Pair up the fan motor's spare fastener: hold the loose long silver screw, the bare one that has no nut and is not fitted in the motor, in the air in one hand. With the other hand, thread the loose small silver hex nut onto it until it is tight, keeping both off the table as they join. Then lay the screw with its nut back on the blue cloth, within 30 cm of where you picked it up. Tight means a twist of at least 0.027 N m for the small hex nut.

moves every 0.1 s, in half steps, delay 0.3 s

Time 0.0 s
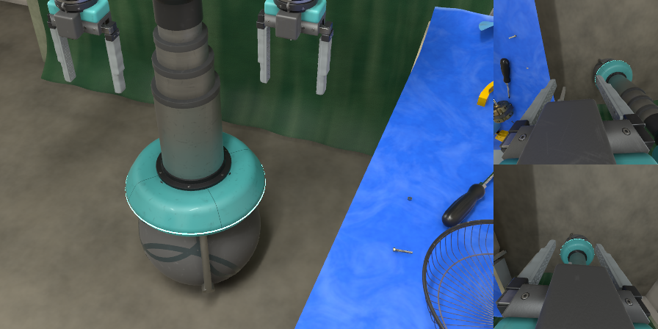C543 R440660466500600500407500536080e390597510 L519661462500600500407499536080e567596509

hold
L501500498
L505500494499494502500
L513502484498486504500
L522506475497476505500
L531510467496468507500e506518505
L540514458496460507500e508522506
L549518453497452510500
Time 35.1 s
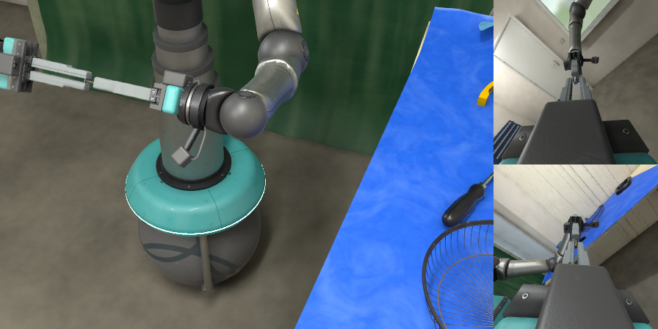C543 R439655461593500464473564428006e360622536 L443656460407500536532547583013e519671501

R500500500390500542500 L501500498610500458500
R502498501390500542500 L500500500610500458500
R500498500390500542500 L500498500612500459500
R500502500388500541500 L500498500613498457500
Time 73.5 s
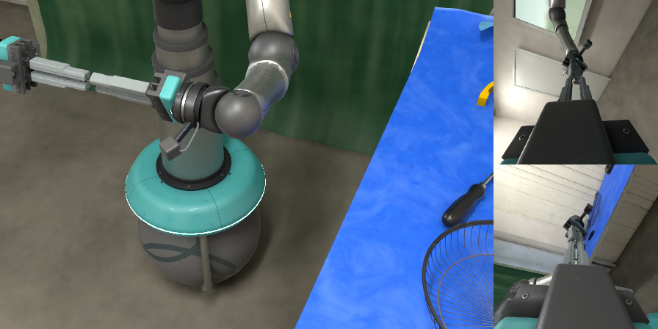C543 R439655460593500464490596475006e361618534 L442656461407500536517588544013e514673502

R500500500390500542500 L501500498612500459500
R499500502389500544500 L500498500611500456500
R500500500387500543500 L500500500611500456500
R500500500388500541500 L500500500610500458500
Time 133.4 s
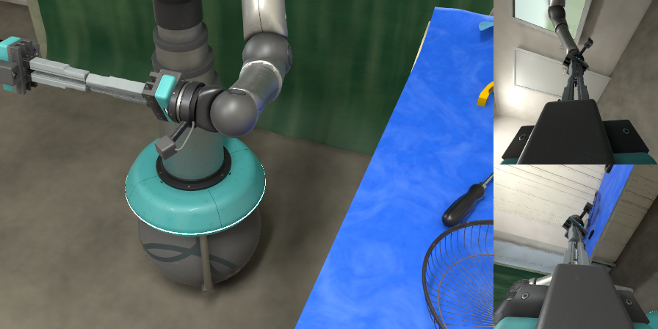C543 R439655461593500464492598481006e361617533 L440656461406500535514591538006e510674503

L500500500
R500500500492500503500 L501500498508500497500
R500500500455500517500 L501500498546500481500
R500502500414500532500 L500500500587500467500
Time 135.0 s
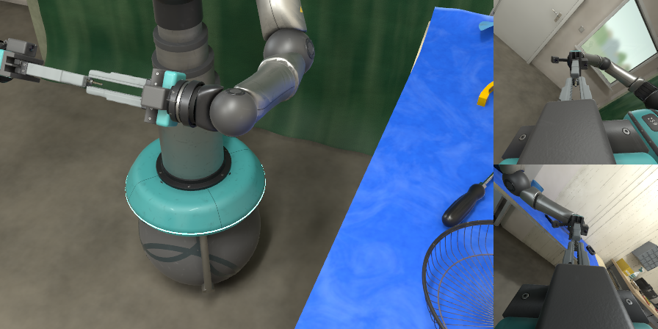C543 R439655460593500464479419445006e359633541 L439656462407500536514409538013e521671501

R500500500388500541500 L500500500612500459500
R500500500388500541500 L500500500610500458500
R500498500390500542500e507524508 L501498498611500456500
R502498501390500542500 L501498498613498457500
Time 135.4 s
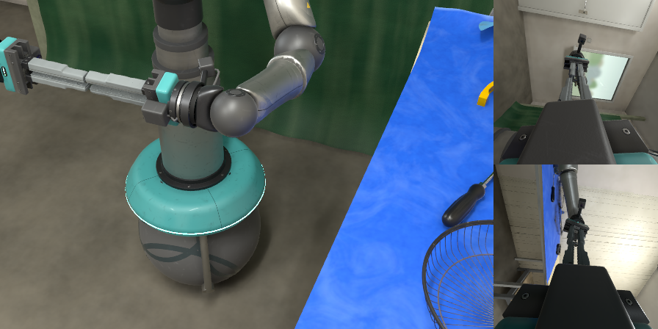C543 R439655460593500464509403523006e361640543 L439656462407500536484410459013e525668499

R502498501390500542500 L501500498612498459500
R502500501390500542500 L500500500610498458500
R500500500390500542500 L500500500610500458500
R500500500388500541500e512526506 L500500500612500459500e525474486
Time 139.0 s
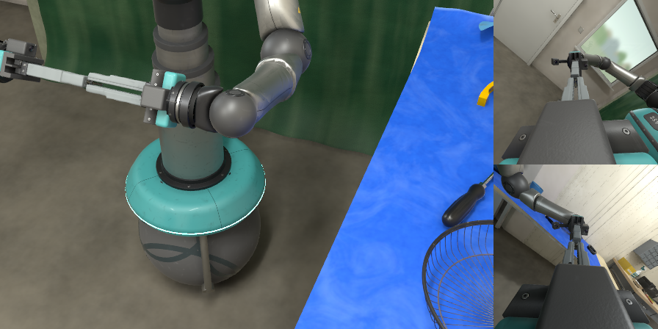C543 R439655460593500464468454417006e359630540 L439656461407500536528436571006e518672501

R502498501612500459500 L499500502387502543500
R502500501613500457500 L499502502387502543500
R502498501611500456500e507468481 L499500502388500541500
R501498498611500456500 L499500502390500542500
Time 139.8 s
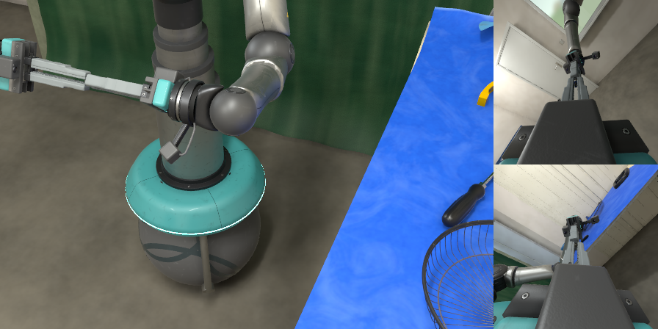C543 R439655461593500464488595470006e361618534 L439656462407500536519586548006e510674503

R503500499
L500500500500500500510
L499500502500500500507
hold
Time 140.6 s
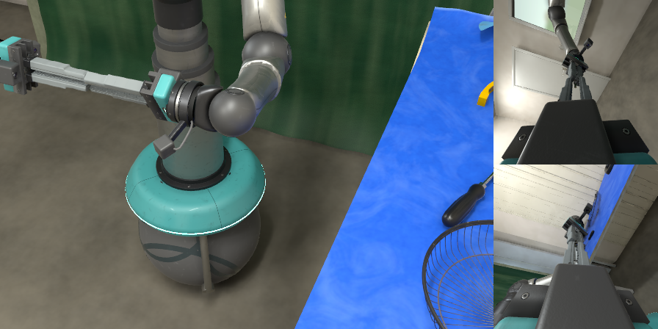C543 R439655461593500464492598481006e361617533 L439656462407500536515591538013e510674503

R498502499394500539500e494522511 L500498500606500461500
R500500500391500540500 L500500500610498458500
R500498500390500542500 L500500500611498456500
R500500500387500543500 L500500500613500457500
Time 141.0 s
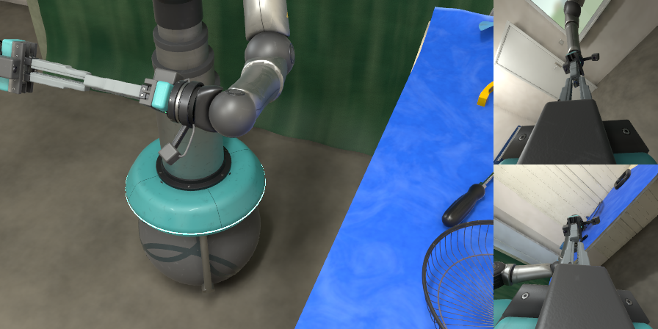C543 R439655460593500464475572435006e360621535 L439656462407500536530556577013e512674503

R500500500388500541500 L500500500612500459500
R499500497390500542500 L501500498612500459500
R498500499390500542500 L500498500610500458500
R500500500388500541500 L500500500611500456500
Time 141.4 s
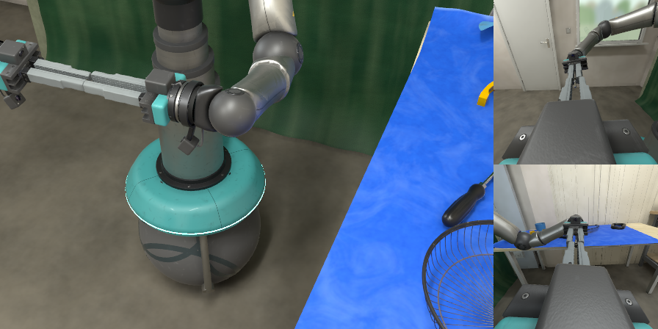C543 R439655460593500464464493407006e359627538 L439656462407500536535472590013e516673502

R500500500388500541500e502528514 L500500500613500457500
R500498500390500542500 L501500498612498459500
R500498500388500541500 L501500498611498456500
R500500500388500541500 L502500501611500456500
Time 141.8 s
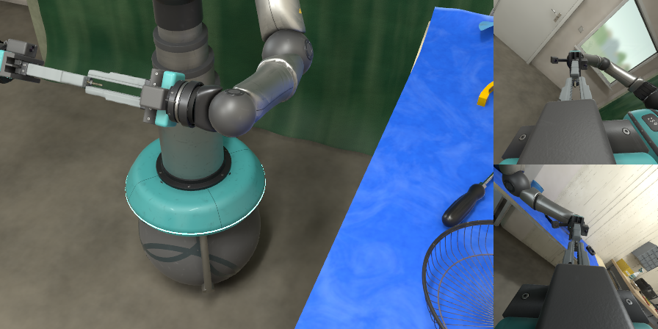C543 R439655460593500464479419445006e359634541 L439656462407500536515409538013e520671501

R501500498390500542500e506526510 L500498500612500459500
R500498500390500542500 L500500500612498459500
R502498501388500541500 L501500498612498459500
R502500501388500541500 L501500498612500459500
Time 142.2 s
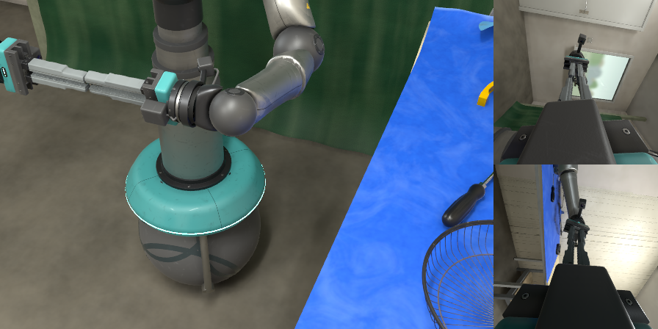C543 R439655460593500464509403523006e360640543 L439656462407500536484410459013e525668499

R502500501390500542500e510526507 L501500498612500459500
R500498500390500542500 L500500500611498456500
R500498500390500542500 L500498500610498458500
R500500500390500542500 L500498500612498459500e524474488
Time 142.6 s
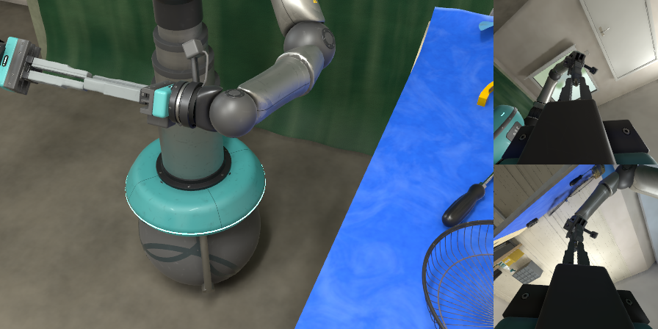C543 R439655460593500464533456584006e363646546 L439656462407500536465476409013e530665497

R500502500388500541500 L501500498612500459500
R500500500396500538500e513524505 L503500499604500462500
R502500501435500525500 L501500498567498476500
R500500500477500510500 L500500500525498491500
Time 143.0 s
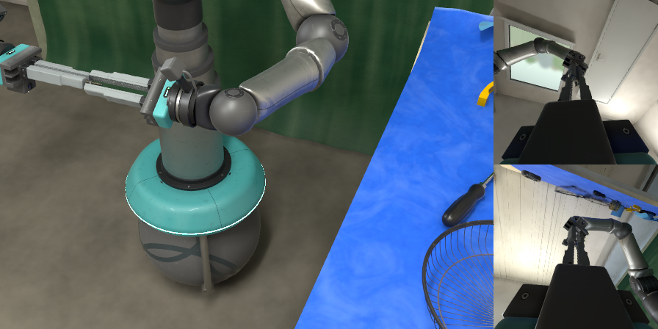C543 R439655460593500464533541585006e366652547 L439656462407500536471559425013e535660495

R500500500
R500500500500500500500
L500500500498502499487
hold
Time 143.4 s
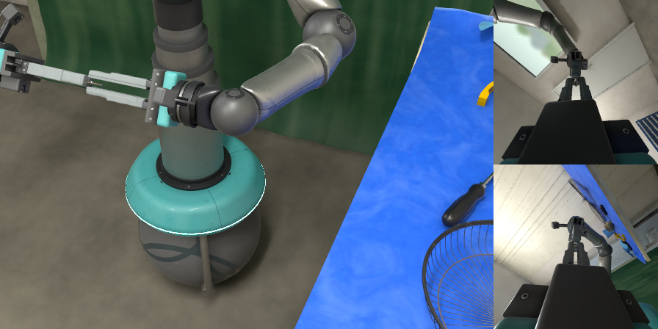C543 R439655460593500464527567569006e367654547 L439656462407500536479581446013e536658494

L500500500500500500500
R498500499
R498500499508500497500 L499500502493500505500
R498500499545500483500 L499500502454500519500
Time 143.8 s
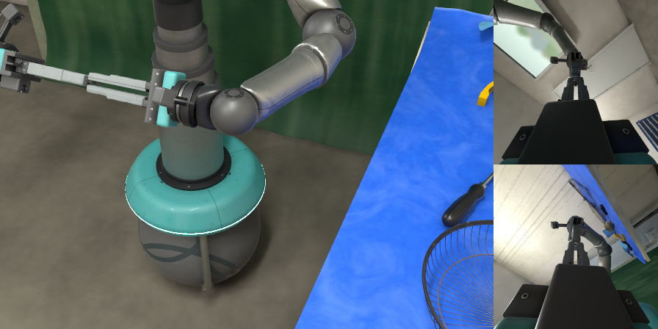C543 R439655461593500464527567569006e367654548 L439656462407500536479581446007e536658494

R500500500586500466500 L499500502414500532500
R500500500607502459500 L499500502392502538500
R501500498612500459500 L499500502388502541500
R499500497612500459500e483464489 L499500502390502542500
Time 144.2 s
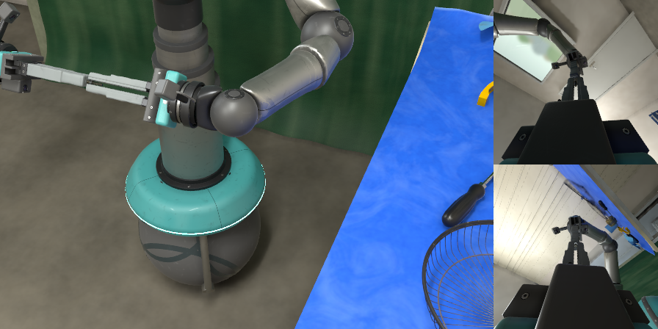C543 R439655461593500464533538586006e366652547 L439656462407500536471557423006e535660495

R501500498612500459500 L499500502387502543500
R500500500610500458500 L499500502387502543500
R500502500612500459500 L499500502387502543500
R500502500613500457500 L499500502388500541500e482514509
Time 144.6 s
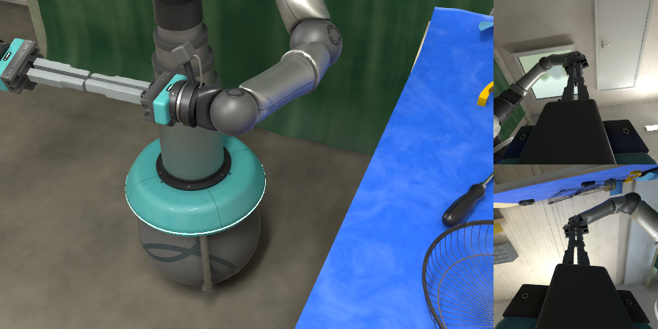C543 R439655460593500464532454583006e362645545 L439656462407500536465474410006e530665497

R500500500612500459500 L499500502390500542500
R500500500612500459500e492468489 L499500502390502542500
R501502498612500459500 L499502502387502543500
R501502498610500458500 L500502500387500543500
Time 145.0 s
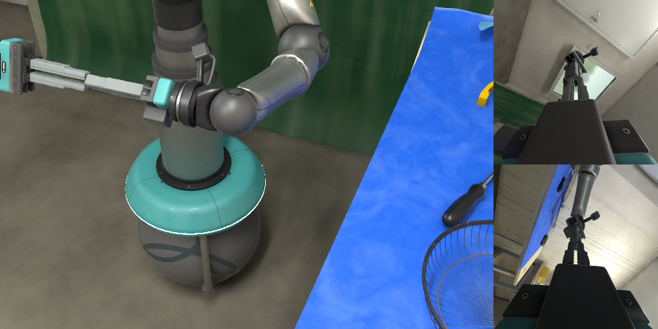C543 R439655460593500464507402520006e360640543 L439656462407500536485409461006e525668499

R500500500610500458500e496466487 L499502502388500541500
R500500500612500459500 L497500501387502543500
R500500500612500459500 L497500501387502543500
R502500501612500459500 L500502500388500541500
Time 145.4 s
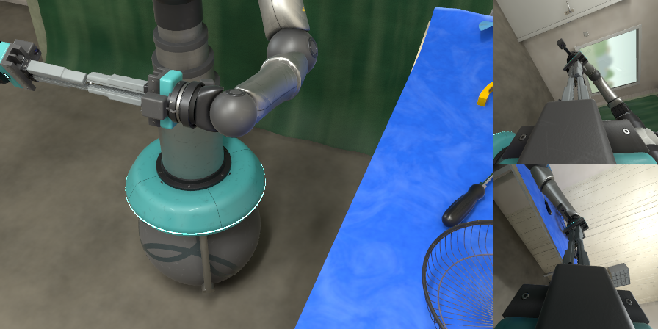C543 R439655460593500464478421443006e359633541 L439656462407500536515409540006e520671501

R502500501612500459500 L500500500390500542500
R502498501610500458500 L500500500390502542500
R500498500610500458500e504468484 L498500499387502543500
R502500501613500457500 L498500499387500543500
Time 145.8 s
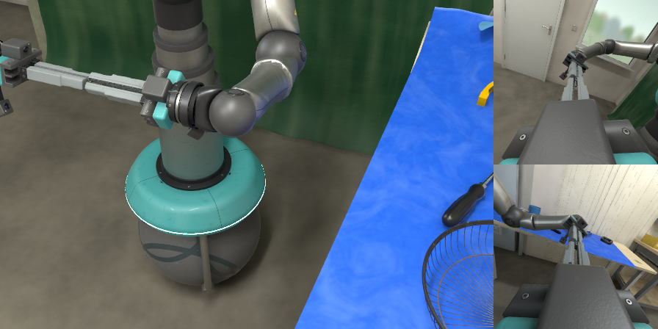C543 R439655461593500464464496407006e359627538 L439656462407500536535474590006e515673502

R501500498613500457500 L498500499387500543500
R502500501611500456500 L499502502387500543500
R500500500602500461500e509468482 L499500502396500540500
R502498501565500475500 L499500502435502525500
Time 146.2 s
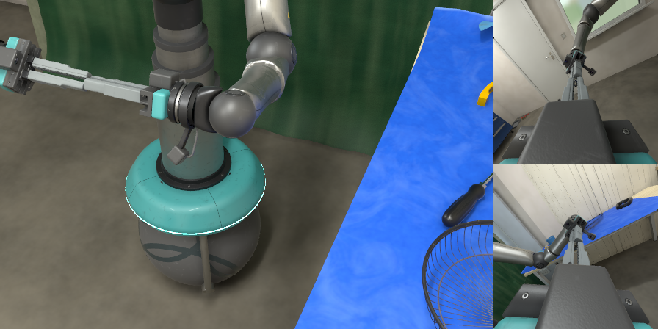C543 R439655461593500464476574437006e360621535 L439656461407500536530558576006e511674503

R501498498525500491500 L500500500475502509510
L498502499495500502507
L498500499
hold
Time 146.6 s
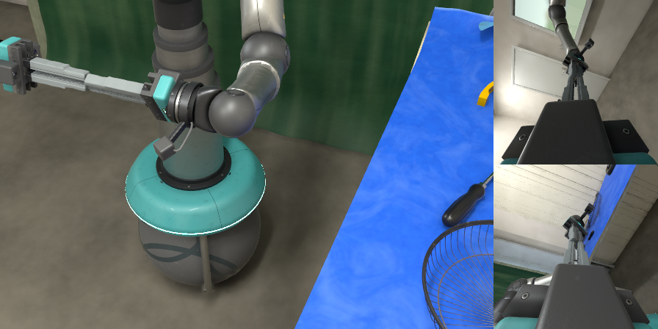C543 R439655461593500464493598481006e361616533 L439656462407500536515591538011e509674503

R500502500491500504500 L500500500508500497500
R500502500454500519500 L500500500547500484500
R500500500415500533500 L502500501587500467500
R500500500394500539500 L502500501607500459500
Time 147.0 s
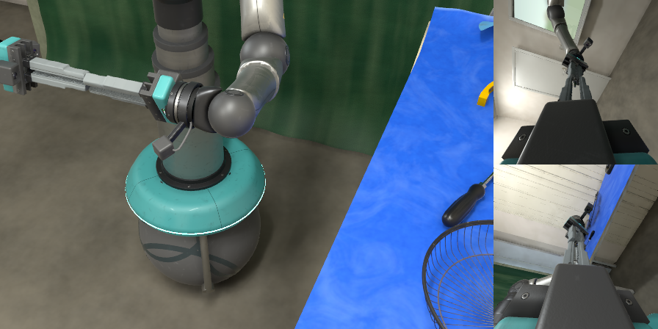C543 R439655460593500464492597478006e361617533 L439656461407500536515591540013e509674503

R500500500390500542500 L500498500610500458500
R498502499389500544500 L500500500613500457500
R500500500389500544500 L500500500613500457500
R500500500390500542500e497528514 L500500500611498456500
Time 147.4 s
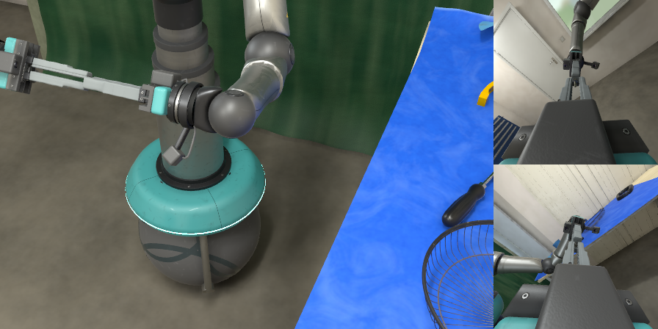C543 R439655460593500464470555422006e360623536 L439656462407500536534537587013e512673502

R500500500388500541500 L500498500610498458500
R500500500388500541500 L500500500610500458500
R501500498390500542500e501526512 L500500500612500459500
R499498497390500542500 L501498498613500457500e529488492
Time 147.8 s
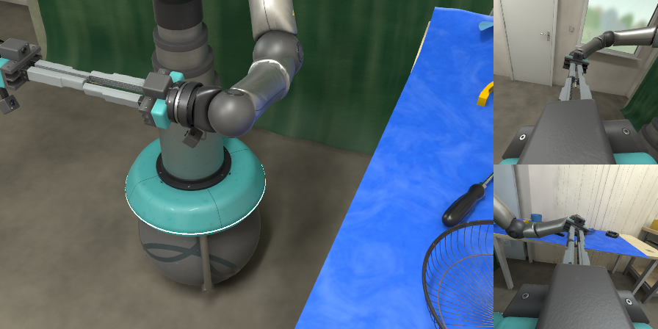C543 R439655460593500464465471411006e359629539 L439656462407500536531452582013e516672502

R500498500390500542500 L502500501610500458500
R500500500390500542500 L500500500610500458500
R500500500390500542500 L500500500612498459500
R500500500390500542500e506526510 L501500498612498459500
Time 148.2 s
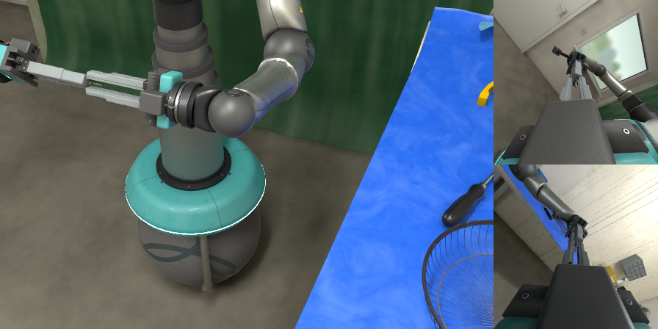C543 R439655460593500464486408463006e360635542 L439656462407500536507402519013e521670500

R500498500388500541500 L502500501613500457500
R500498500388500541500 L500498500613500457500
R500500500390500542500 L501498498610498458500
R502500501390500542500e510526507 L500500500610498458500
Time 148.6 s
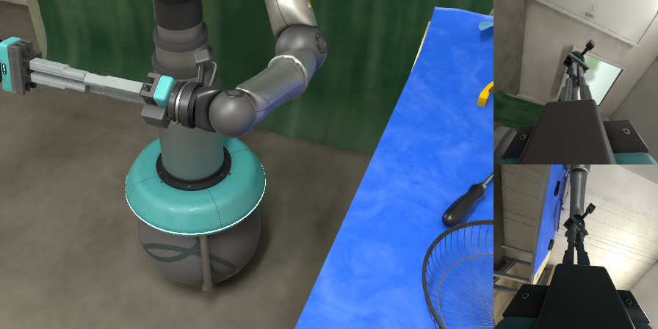C543 R439655460593500464516411542006e361641544 L439656462407500536477422442013e526667499

R502500501390500542500 L500500500612500459500
R500500500387500543500 L500500500612500459500
R500500500389500544500 L501498498612498459500
R502500501390500542500 L503500499612498459500
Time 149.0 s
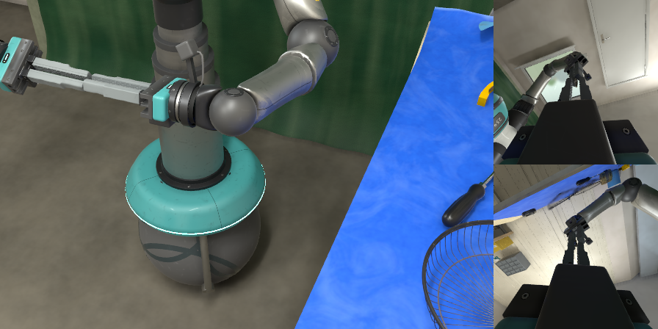C543 R439655460593500464535476591006e363647546 L439656462407500536464498407013e531664497

R500500500396500538500e513524505 L502500501604498462500
R500500500435500525500 L500500500568500474500
R500500500477500510500
hold
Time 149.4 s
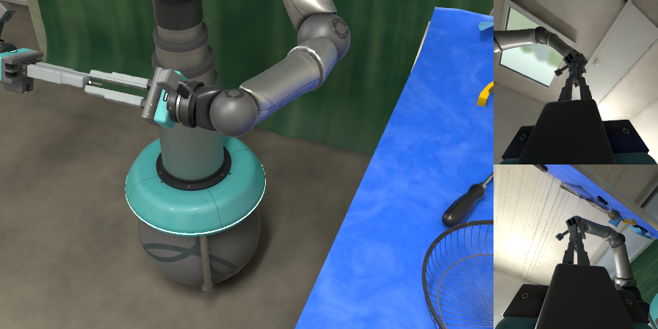C543 R439655460593500464530558576006e366653548 L439656462407500536476574437013e535659495

hold
L500500500500500500487
hold
hold
hold
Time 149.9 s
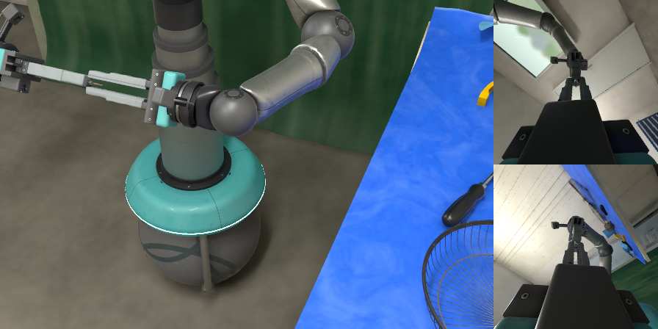C543 R439655460593500464527567569006e367654548 L439656462407500536479581446013e536659494

hold
hold
hold
hold
R500500500506500497500 L500500500492500503500
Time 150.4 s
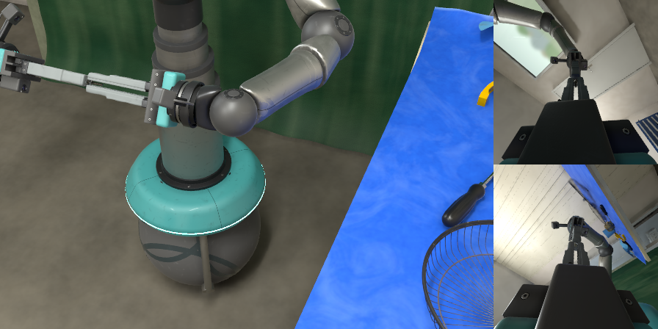C543 R439655460593500464527567570006e367654548 L439656462407500536479581446007e536659494

R500500500545500483500 L500500500453500516500
R500500500586500468500 L499500502413500533500
R500500500607500459500 L499500502393502541500
R498500499611500456500 L499500502390502542500
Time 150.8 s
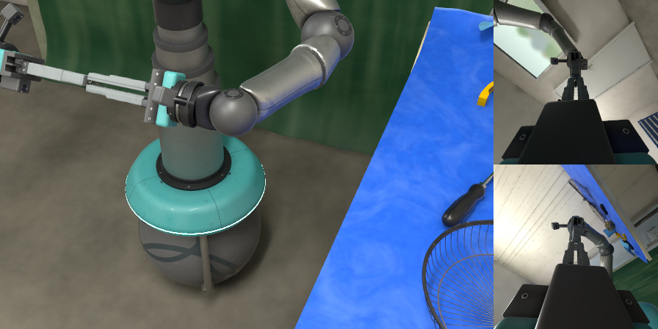C543 R439655460593500464530555578006e366653547 L439656462407501536475572435006e535659495

R498500499610500458500 L499500502390502542500
R500500500612500459500e485464490 L499500502388502541500e480516508
R500500500612500459500 L500500500387502543500
R501502498610500458500 L500500500387502543500
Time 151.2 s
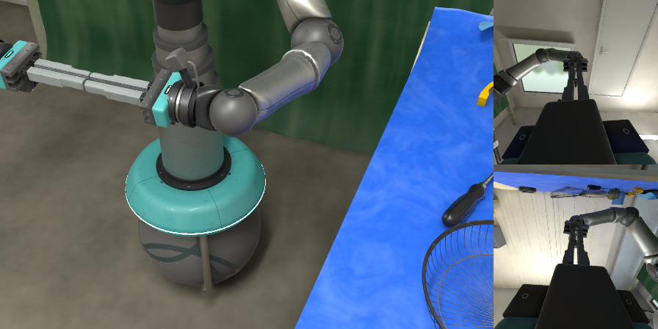C543 R439655460593500464535474590006e363648546 L439656462407500536464496407006e530664497

R500502500610500458500 L499502502390500542500
R500500500612500459500 L499500502389500544500
R500500500612500459500e491464486 L499500502387502543500
R501500498613500457500 L499500502388502541500
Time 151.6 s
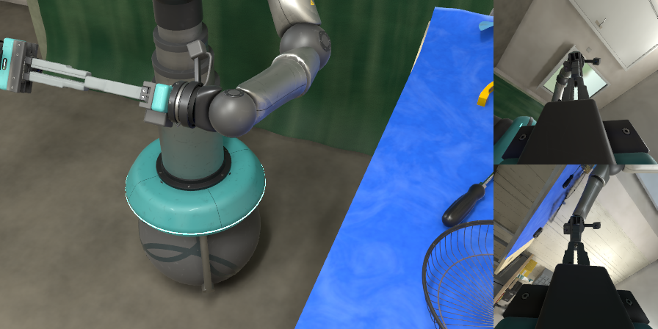C543 R439655460593500464515409540006e361641544 L439656462407500536478421443006e526668499

R500500500610500458500 L498500499388500541500
R500500500610500458500 L499500502387500543500
R502500501612500459500 L499502502388500541500
R502500501613500457500 L500502500388502541500
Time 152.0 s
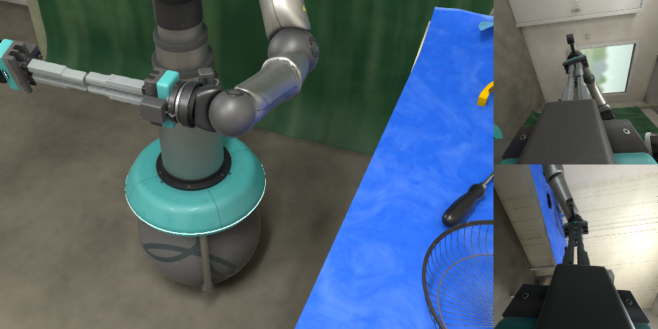C543 R439655460593500464485409461006e359635542 L439656462407500536508402521006e520671501

R500498500610500458500e500464482 L498502499388502541500
R500498500610500458500 L498502499387502543500
R502498501610500458500 L500502500389500544500
R502498501611500456500 L499502502390500542500
